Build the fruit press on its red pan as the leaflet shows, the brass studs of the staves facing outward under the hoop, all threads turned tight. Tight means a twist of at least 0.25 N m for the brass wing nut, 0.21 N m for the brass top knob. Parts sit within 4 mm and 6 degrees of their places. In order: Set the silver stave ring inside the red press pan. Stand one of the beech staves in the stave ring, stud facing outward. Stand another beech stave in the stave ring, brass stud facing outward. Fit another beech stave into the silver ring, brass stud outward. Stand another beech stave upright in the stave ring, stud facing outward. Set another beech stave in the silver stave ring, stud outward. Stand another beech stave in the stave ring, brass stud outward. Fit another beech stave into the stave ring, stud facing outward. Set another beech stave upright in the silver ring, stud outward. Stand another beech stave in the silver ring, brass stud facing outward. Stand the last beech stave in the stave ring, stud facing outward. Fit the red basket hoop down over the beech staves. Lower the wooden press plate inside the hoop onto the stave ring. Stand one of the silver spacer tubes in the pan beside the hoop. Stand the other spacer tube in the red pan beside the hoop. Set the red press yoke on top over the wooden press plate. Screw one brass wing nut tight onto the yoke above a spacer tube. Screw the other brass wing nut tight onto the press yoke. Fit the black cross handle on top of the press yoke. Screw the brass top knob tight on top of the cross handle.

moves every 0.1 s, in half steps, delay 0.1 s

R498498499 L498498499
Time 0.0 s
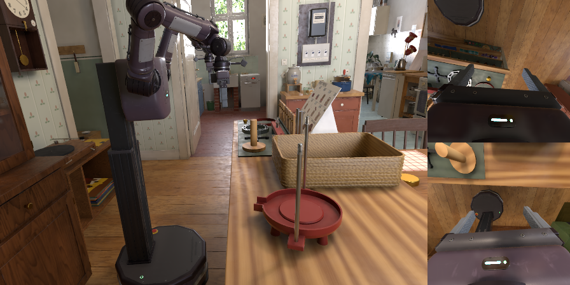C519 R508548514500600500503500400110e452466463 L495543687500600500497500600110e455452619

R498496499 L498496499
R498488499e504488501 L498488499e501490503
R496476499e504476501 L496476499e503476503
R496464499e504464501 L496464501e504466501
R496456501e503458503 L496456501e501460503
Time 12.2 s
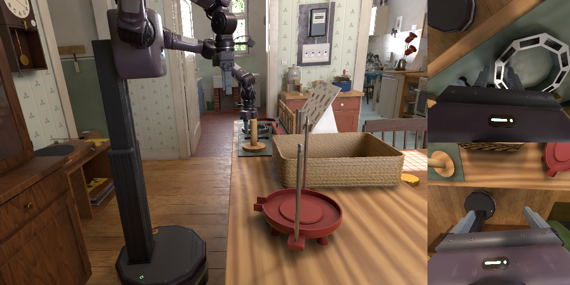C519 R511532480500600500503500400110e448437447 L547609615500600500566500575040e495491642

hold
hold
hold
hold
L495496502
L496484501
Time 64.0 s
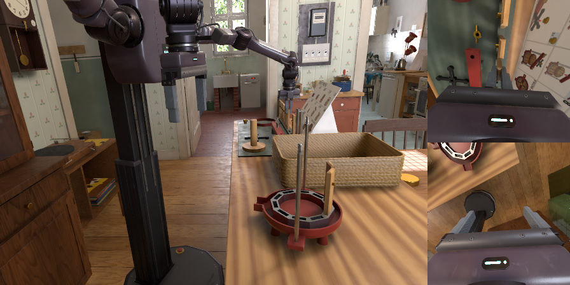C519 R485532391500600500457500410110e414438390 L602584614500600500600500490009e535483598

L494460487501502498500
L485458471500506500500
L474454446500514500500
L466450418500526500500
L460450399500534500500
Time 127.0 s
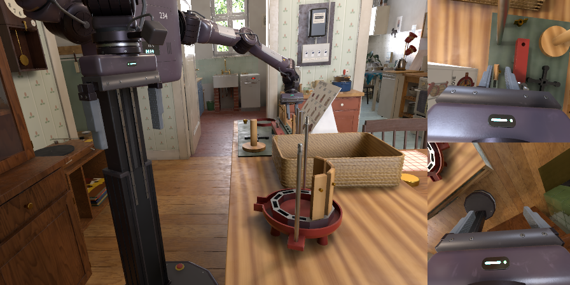C519 R464532355500600500445500417110e393437364 L597584576496589455400500508028e534487564

L501498496
L506496494
hold
hold
L496498499
hold
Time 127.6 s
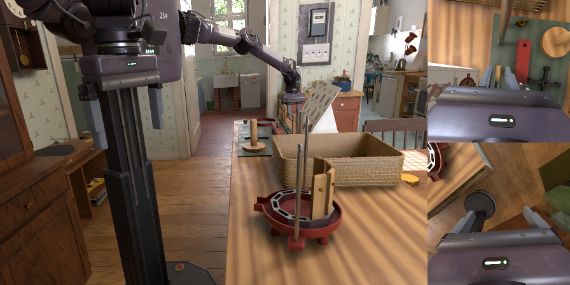C519 R464532355500600500445500417110e393437363 L599584575496589455400500508028e535488563

L496498499500500500472
hold
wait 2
L496496499
hold
hold
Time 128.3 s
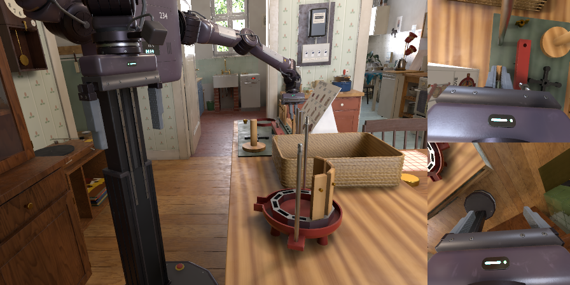C519 R464532355500600500445500417110e393437363 L599584575496589455400499509009e535488563

hold
L496494499
L496480499
L498460495
L505440479501496498500
L513426458500494500500
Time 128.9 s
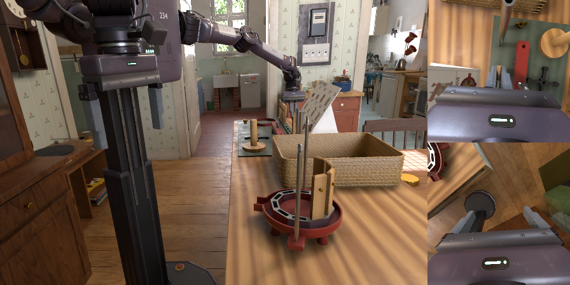C519 R464532355500600500445500417110e393437364 L599580575496589455400500508009e535485564

L519424428502490501500
L528428402504484501500
L529436389505484504500
L524444385503482503500
L519452380504482501500
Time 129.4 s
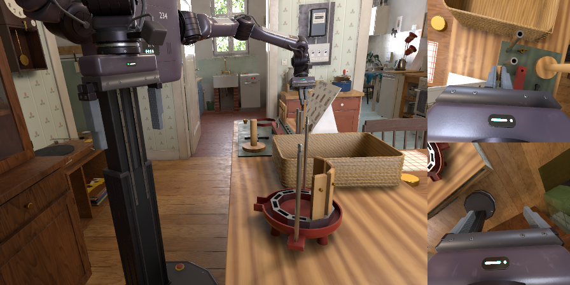C519 R464532355500600500445500417110e393437364 L606560551501591458400498495009e533472568

L511458379504480499500
L499468377503478499500
L487476375503476499500
L473486374502476501500
L461492378502474501500
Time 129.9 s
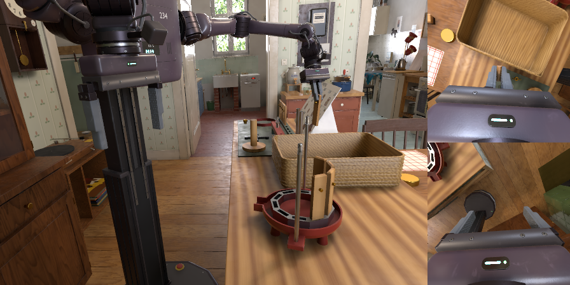C519 R464532355500600500445500417110e393437364 L607551516509592463403499474009e532471569

L450498383503474499500
L440500388502474501500
L430500392500472500500
L424498397501472498500
L418492401501472498500
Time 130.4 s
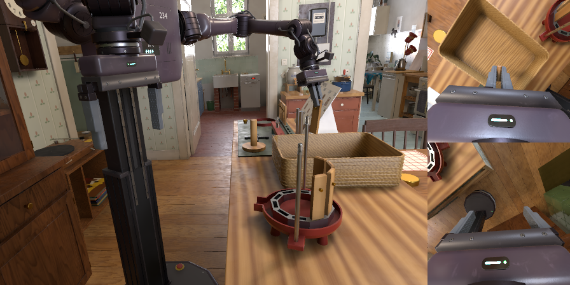C519 R464532355500600500445500417110e393437364 L593552488517593468412500453009e534471566

L414490406500472500500e536486447
L416488407498472499500e539478433
L417488405499472497500
L420490402499474497500
L426494397496474499500e540476374
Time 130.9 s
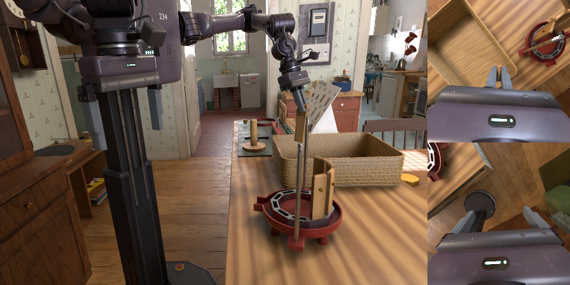C519 R464532355500600500445500417110e393438364 L570549460527592473427502431009e543467550

L434504394498476499500e531478358
L445508387499478497500e518492347
L455516382497480497500e502506346
L464522381497482497500
L470524381497484497500
